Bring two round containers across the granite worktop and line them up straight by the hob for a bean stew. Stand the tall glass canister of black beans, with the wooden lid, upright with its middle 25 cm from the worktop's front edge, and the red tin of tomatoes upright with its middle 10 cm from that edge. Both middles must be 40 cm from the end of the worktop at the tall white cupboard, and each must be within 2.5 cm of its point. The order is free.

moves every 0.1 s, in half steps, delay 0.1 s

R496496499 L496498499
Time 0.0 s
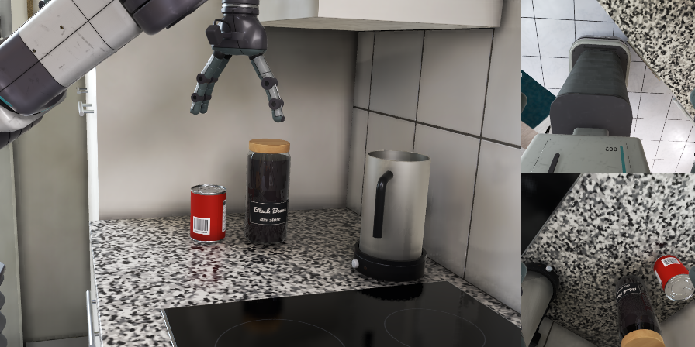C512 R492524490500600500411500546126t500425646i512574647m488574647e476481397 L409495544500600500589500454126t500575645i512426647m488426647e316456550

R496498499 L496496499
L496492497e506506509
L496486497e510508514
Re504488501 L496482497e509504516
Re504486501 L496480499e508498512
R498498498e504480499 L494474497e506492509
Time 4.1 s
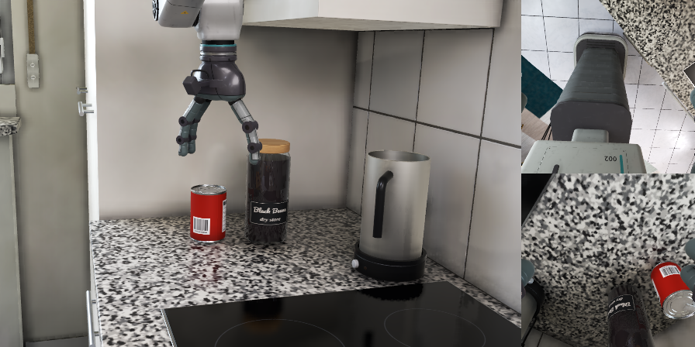C512 R482550495505600509413500550111t500436647i512564648m488564648e488459399 L409448544500600500589500454126t500575645i512426647m488426647e322425555

R462568527514506492500t500508502i500493501m500493501e502658492
R467558532514506492500t500496498i500503499m500503499e485672491
R464548552519508487500t500503500i500497500m500497500
R457540575523512484500t500495498i500504499m500504499
R462512593528514481500i500503499m500503499e452656550
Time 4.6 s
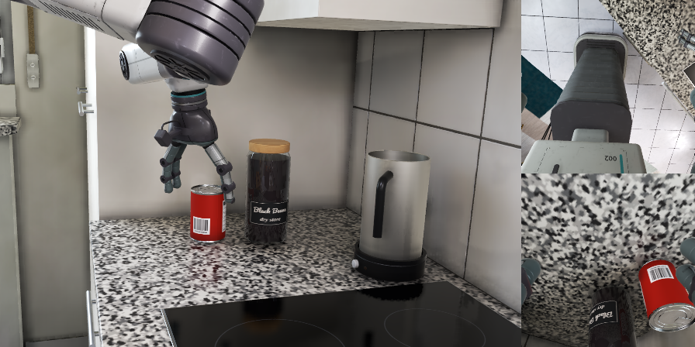C512 R474563507514597521417500555109t500437647i512563648m488563648e483501400 L409448543500600500589500454126t500575645i512426647m488426647e322425555

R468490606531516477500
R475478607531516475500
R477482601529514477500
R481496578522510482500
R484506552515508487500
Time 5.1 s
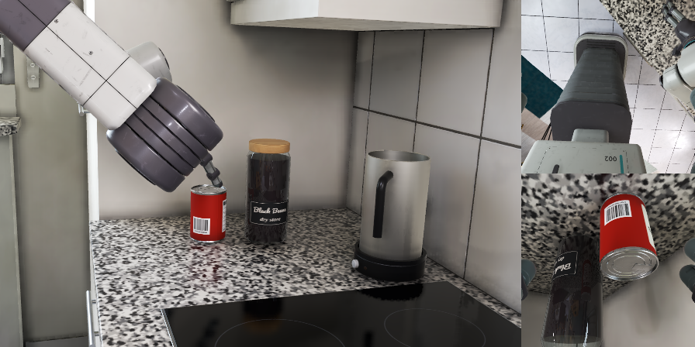C512 R468562534535584540425500566116t500433646i512566647m488566647e473527419 L409448544500600500589500454126t500575645i512426647m488426647e323425555

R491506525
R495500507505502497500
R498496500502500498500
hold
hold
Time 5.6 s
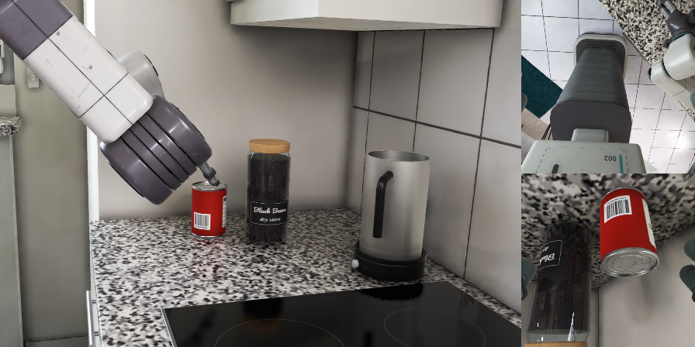C512 R468563536538582542426500567116t500433646i512566647m488566647e471530421 L409448543500600500589500454126t500575645i512426647m488426647e323425555

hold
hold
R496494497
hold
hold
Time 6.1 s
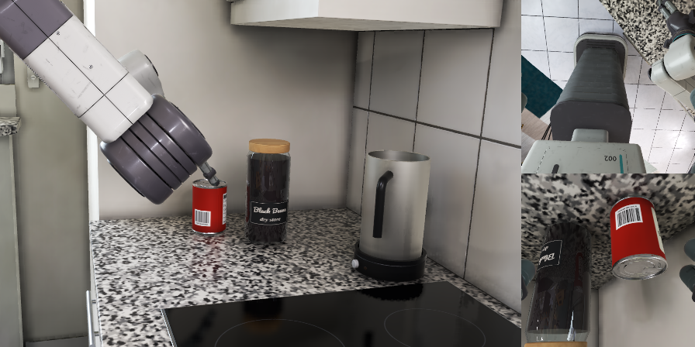C512 R467562536538582542426500567116t500433646i512566647m488566647e471530421 L409448544500600500589500454126t500575645i512426647m488426647e323425555

hold
hold
R494494511502506498500
R491490527503512496500
R485492544505520495500
R482496554508528491500
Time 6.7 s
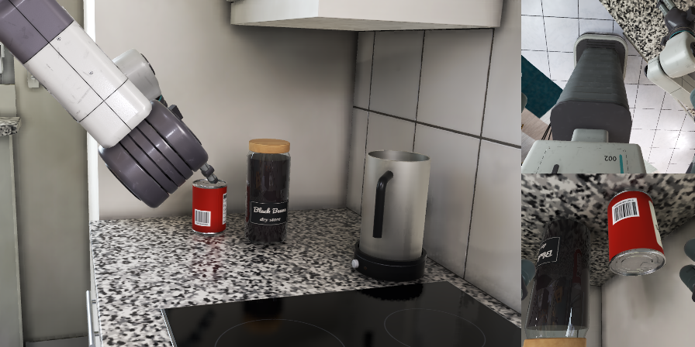C512 R467561541543581540431500572116t500433646i512566647m488566647e468533428 L409448543500600500589500454126t500575645i512426647m488426647e323425555

R477504555508532489500
R478508553508530489500
R482510541506524491500
R488508528505518495500
R493502513503510496500
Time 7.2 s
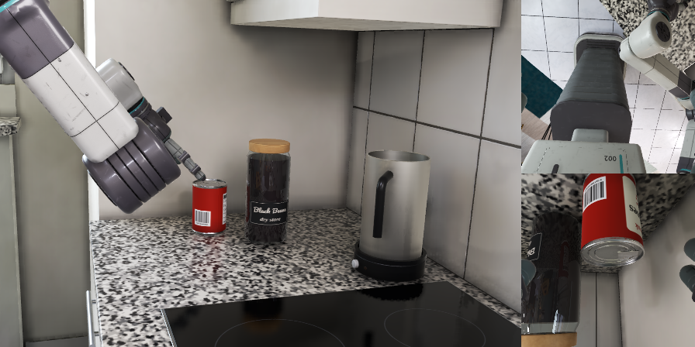C512 R463564553558575533451500587116t500433646i512566647m488566647e458540445 L409448544500600500589500454126t500575645i512426647m488426647e323425555

R498498502
hold
hold
R506510503t500504500i500498500m500498500 L496498499
R517524509t500506500i500496500m500496500
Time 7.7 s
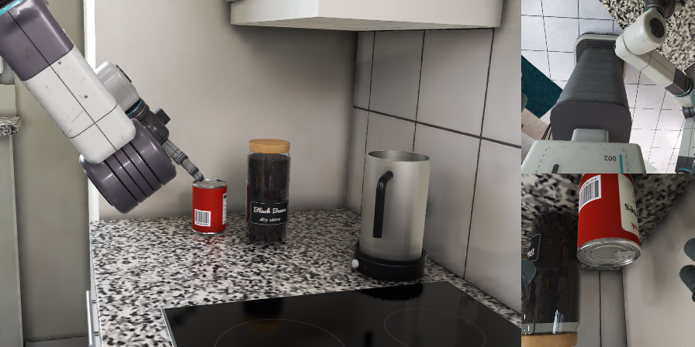C512 R463565554558575533451500587115t500433646i512566647m488566647e457540446 L409448544500600500589500454126t500575645i512426647m488426647e323425555

R531542518
R540552524i500496500m500496500
R541554522i500496500m500496500
R535546519t500501500
R526534515t500502500i500496500m500496500
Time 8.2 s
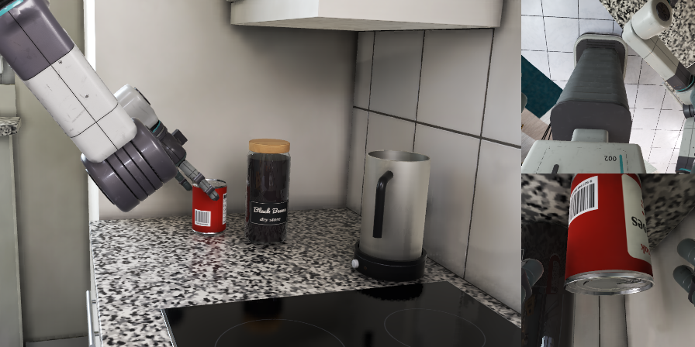C512 R473578559558575532451500587103t500439646i512560647m488560647e457540447 L409448544500600500589500454126t500575645i512426647m488426647e323425555

R517522509t500503500i500496500m500496500
R506510503t500503500
R500502500t500503500i500496500m500496500
Rt500503500i500496500m500496500
Ri500496500m500496500
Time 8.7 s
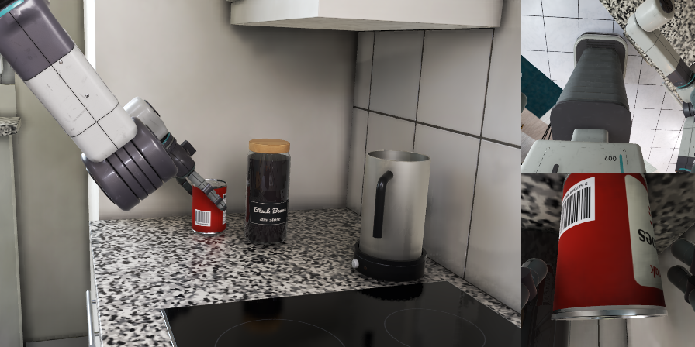C512 R475581560558575533451500587092t500444646i512553647m488553647e457540447 L409448544500600500589500454126t500575645i512426647m488426647e323425555

Rt500503500i500496500m500496500
Rt500503500i500496500m500496500
Rt500503500i500496500m500496500
Rt500503500i500496500m500496500
Rt500503500i500496500m500496500
Rt500504500i500496500m500496500
Rt500504500i500496500m500496500
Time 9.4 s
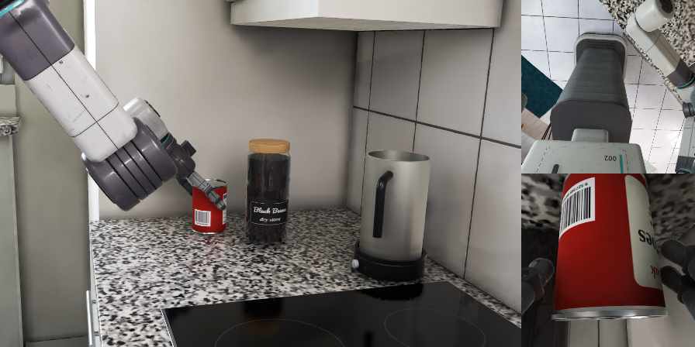C512 R475581560558575533451500587081t500449646i512547647m488547647e457540447 L409448544500600500589500454126t500575645i512426647m488426647e323425555

Rt500504500i500495500m500495500
Rt500503500i500495500m500495500
Rt500503500i500495500m500495500
Rt500503500i500501500m500495500
R498494500t500504500i500501500m500495500
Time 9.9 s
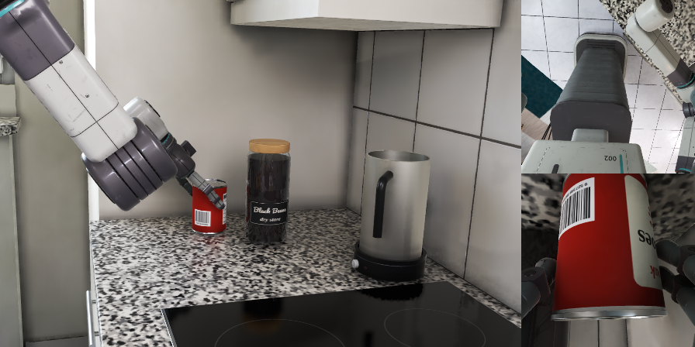C512 R475581560558575533451500587071t500454646i512543647m488541647e457540447 L409448544500600500589500454126t500575645i512426647m488426647e323425555

R498488498m500500499
R498478498t500504500i500496500m500496500
R498466498t500515498i500487498m500487498
R496460499t500525495i500478496m500477496
R496470499t500528494i500477496m500476495
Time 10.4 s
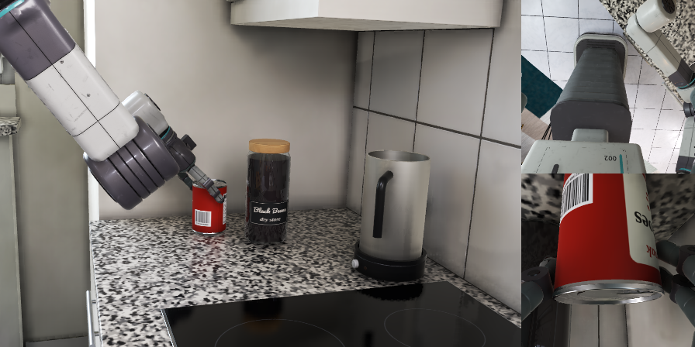C512 R475576560558575532451500587067t500456645i512541646m488539646e458539448 L409448544500600500589500454126t500575645i512426647m488426647e323425555

Rt500531493i500475496m500475495
hold
R496492499
R496492497500498500500
R494486487500494500500
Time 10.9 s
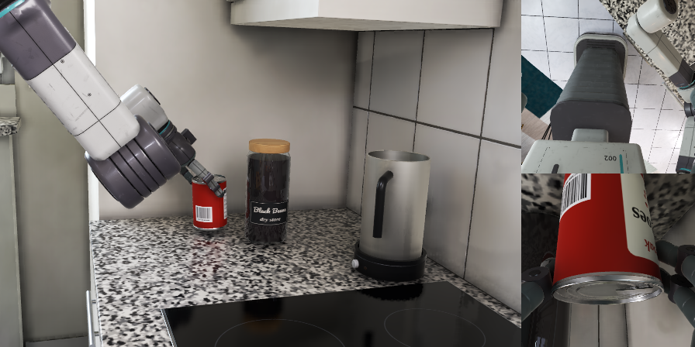C512 R475575560558575533451500587066t500457645i512541646m488539646e458539448 L409448544500600500589500454126t500575645i512426647m488426647e323425555

R494482468500488500500
R493474442500478502500
R489470419498470502500
R486472402498466502500e557454385
R482476393498466502500
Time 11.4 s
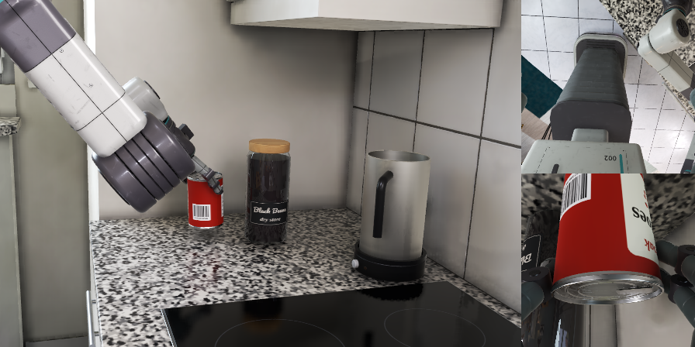C512 R473570542548576544432500573066t500457645i512541646m488538646e467534428 L409448544500600500589500454126t500575645i512426647m488426647e323425555

R481480386498466502500
R478484390498468502500
R477488388498470502500
R477492388498472502500
R477496396498474500500
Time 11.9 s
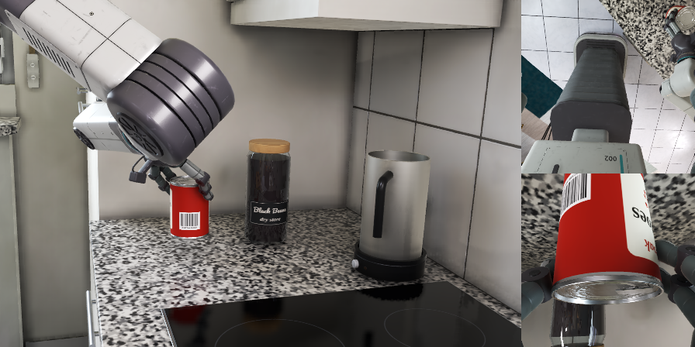C512 R467567514533577554415500552066t500457645i512541646m488538646e480505398 L409448544500600500589500454126t500575645i512426647m488426647e322425555

R480498404498476500500
R478504404498476502500
R476510400498474502500e525308539
R478518404496478501500e506368532
R484520413496482499500
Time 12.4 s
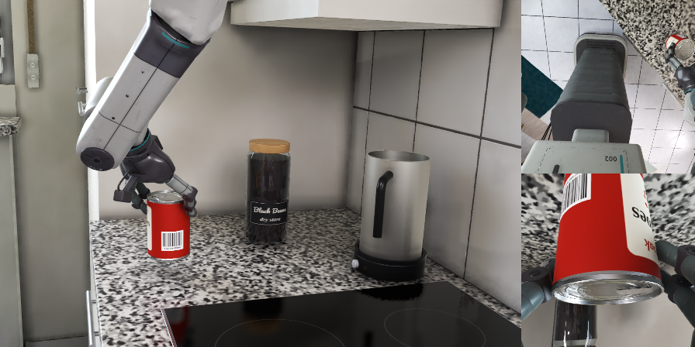C512 R462571490520579558406500533066t500457645i512541646m488538646e488461400 L409448544500600500589500454126t500575645i512426647m488426647e322425556

R486522436498486500500
R492522458500492500500
R494518477500496500500
R496514487
R497508495
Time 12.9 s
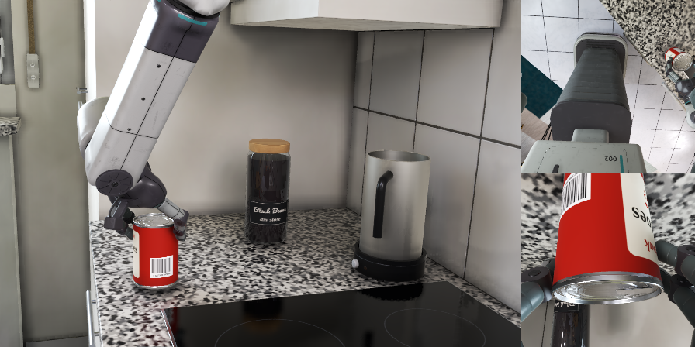C512 R460577482517579559404500528066t500457645i512541646m488538646e488459399 L409448543500600500589500454126t500575645i512426647m488426647e322425555

hold
hold
hold
Rt500529494i500477496m500477496
R498496500t500514498i500489499m500489499
R498494500t500499500i500500501m500500501
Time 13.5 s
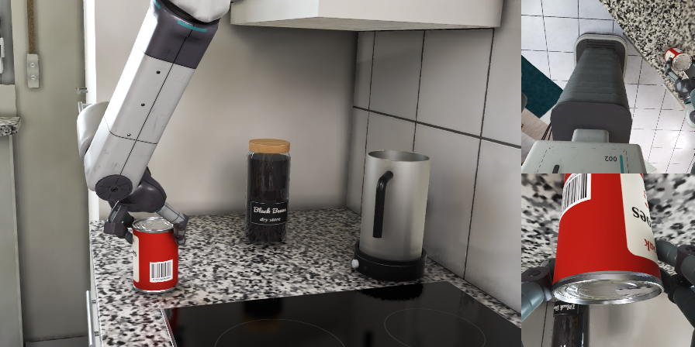C512 R460577482517579559404500528066t500456645i512541647m488539647e488460399 L409448544500600500589500454126t500575645i512426647m488426647e322425555

Ri500501500m500501500
Rt500499500i500501500m500501500
Rt500499500i500502499m500502499
R496494499t500498500i500503500m500503500
R496484499t500492500i500509500m500511500
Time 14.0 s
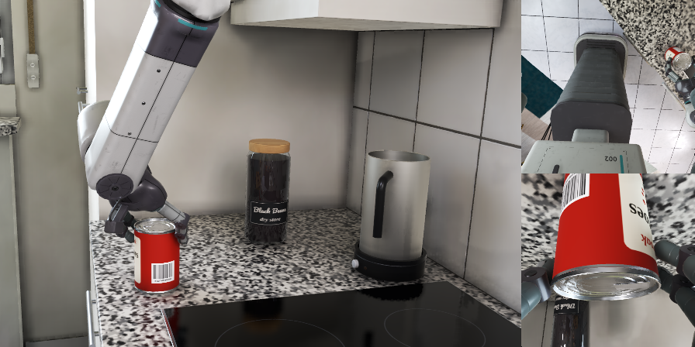C512 R460576482517579559404500528073t500452645i512544647m488542647e488459399 L409448544500600500589500454126t500575645i512426647m488426647e322425555

R499472504502500500500t500484500i500513500m500516500
R507456516506502499500t500483500i500517500m500519500
R519444530511506496500t500484500i500518500m500519500
R531442551516508493500t500484500i500519500m500519500
R540444567520512492500t500490500
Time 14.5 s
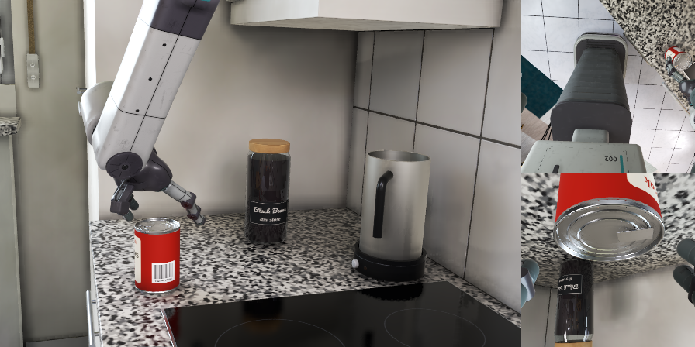C512 R464566488521574564405500531119t500431646i512567647m488567647e486451400 L409448544500600500589500454126t500575645i512426647m488426647e322425555

R550452577524512492500
R554458580524512492500t500498500
R556464582524512490500t500499500
R555468584522512490500
R556472582520512490500
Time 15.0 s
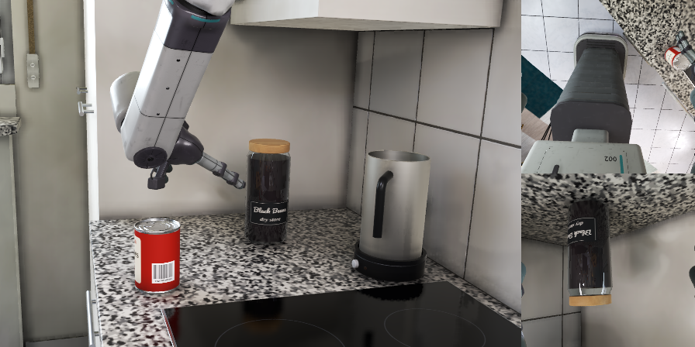C512 R479556509533558574409500541126t500425646i512574647m488574647e487463397 L409448544500600500589500454126t500575645i512426647m488426647e322425555

R558472582518512489500
R556474578516510491500
R553476573516508493500
R542482557511506494500
R527488538507504495500
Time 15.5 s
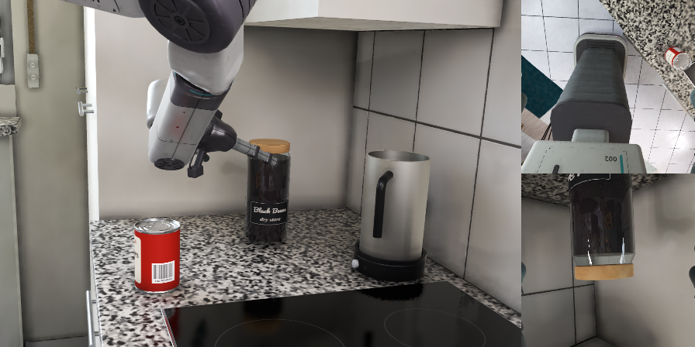C512 R494550529543546578412500548126t500425646i512574647m488574647e486488397 L409448544500600500589500454126t500575645i512426647m488426647e322425555

R514490521
hold
hold
hold
hold
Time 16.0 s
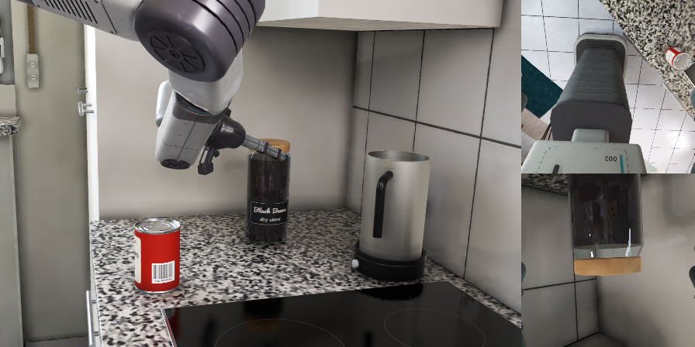C512 R496549531544544578413500549126t500425646i512574647m488574647e486492398 L409448544500600500589500454126t500575645i512426647m488426647e322425555

R504504511t500503500i500497500m500497500
R513512527t500505500i500495500m500495500
R524524545
R531530559t500504499i500496499m500496499
R531532561t500503499i500496499m500496499
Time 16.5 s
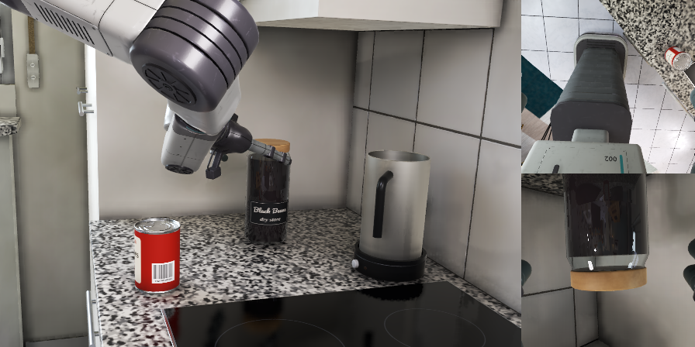C512 R502555542544544578413500549120t500431646i512568647m488568647e483504403 L409448544500600500589500454126t500575645i512426647m488426647e322425555

R526524554t500504500i500496500m500496500
R519518538t500504500i500495500m500495500
R512510525t500504500i500495500m500495500
R504504511i500495500m500495500
Rt500503500i500495500m500495500
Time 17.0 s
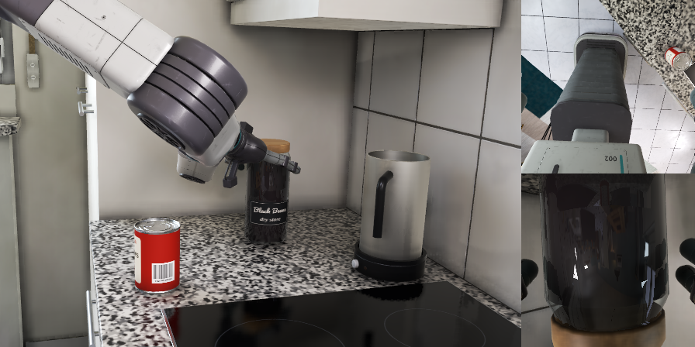C512 R506560550544544578413500549107t500436645i512561647m488561647e481513411 L409448544500600500589500454126t500575645i512426647m488426647e322425555

Rt500503500i500495500m500495500
Rt500503500i500495500m500495500
Rt500503500i500495500m500495500
Rt500504500i500495500m500495500
Rt500504500i500495500m500495500
Rt500504500i500495500m500495500
